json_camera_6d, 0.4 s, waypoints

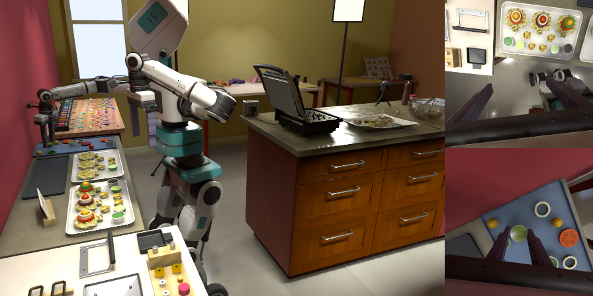R -923 -26 1825, -10 93 36, 23 -33 91, 41. L -270 -34 1181, 0 94 34, -57 -28 77, 128. Base. Camera 648, 0 -94 -34
{"right": {"position": [-0.923, -0.026, 1.825], "rotation": [-0.969, -0.176, 0.175, 0.226, -0.335, 0.915], "gripper": 0.041}, "left": {"position": [-0.270, -0.034, 1.181], "rotation": [-0.821, 0.194, -0.537, -0.571, -0.281, 0.771], "gripper": 0.128}, "base": [0.000, 0.000, 0.000]}

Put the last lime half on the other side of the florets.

{"right": {"position": [-0.850, -0.045, 1.795], "rotation": [-0.827, -0.288, 0.482, 0.555, -0.285, 0.782], "gripper": 0.040}, "left": {"position": [-0.270, -0.035, 1.181], "rotation": [-0.821, 0.194, -0.537, -0.571, -0.281, 0.771], "gripper": 0.128}, "base": [-0.001, 0.000, 0.000]}
